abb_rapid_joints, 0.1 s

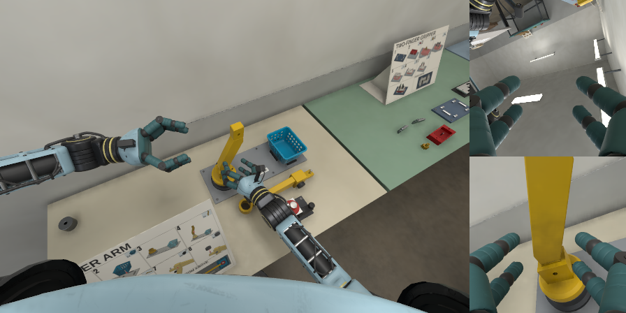R joints -9 12 -36 97 -4 -7 123, 463 26 169, 78 57 -25, 45 -80 -39, 58, tips 18 -37 131, 19 37 131, -19 37 131, -19 -37 131. L joints 61 83 -92 117 8 47 -59, 393 142 393, 18 -98 0, 91 17 38, 58, tips 19 37 130, 19 -37 131, -19 -37 131, -19 37 131. Torso joints 928. Base. Head 3 57. Camera 123 6 764, 54 3 -84, 5 -100 0
T_ROB_R: MoveAbsJ [-9.1,12.2,-36.0,96.7,-4.5,-6.8,122.9], vmax, fine, tool0;
T_ROB_R: g_MoveTo 57.6;
T_ROB_R: Set_thumb [18.3,-37.1,131.3];
T_ROB_R: Set_index [18.6,36.7,131.1];
T_ROB_R: Set_middle [-18.6,36.9,130.9];
T_ROB_R: Set_ring [-18.6,-37.0,130.8];
T_ROB_L: MoveAbsJ [60.8,82.8,-92.4,116.9,7.8,47.5,-59.0], vmax, fine, tool0;
T_ROB_L: g_MoveTo 57.8;
T_ROB_L: Set_thumb [18.9,37.2,130.3];
T_ROB_L: Set_index [18.6,-36.8,130.8];
T_ROB_L: Set_middle [-18.6,-37.2,130.7];
T_ROB_L: Set_ring [-18.6,37.0,130.6];
Set_torso [927.6];
Set_base [0.0,0.0,0.0];
Set_head [3.1,57.0];

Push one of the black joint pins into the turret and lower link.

T_ROB_R: MoveAbsJ [-14.9,22.5,-35.0,111.7,0.4,-16.9,125.8], vmax, fine, tool0;
T_ROB_R: g_MoveTo 57.8;
T_ROB_R: Set_thumb [18.5,-36.9,130.9];
T_ROB_R: Set_index [18.6,37.0,131.1];
T_ROB_R: Set_middle [-18.6,37.7,130.9];
T_ROB_R: Set_ring [-18.6,-37.1,130.9];
T_ROB_L: MoveAbsJ [60.9,82.7,-92.4,116.9,7.8,47.4,-58.9], vmax, fine, tool0;
T_ROB_L: g_MoveTo 58.1;
T_ROB_L: Set_thumb [18.9,37.4,130.3];
T_ROB_L: Set_index [18.6,-37.4,130.8];
T_ROB_L: Set_middle [-18.6,-38.2,130.7];
T_ROB_L: Set_ring [-18.6,38.0,130.6];
Set_base [0.1,-0.2,0.0];
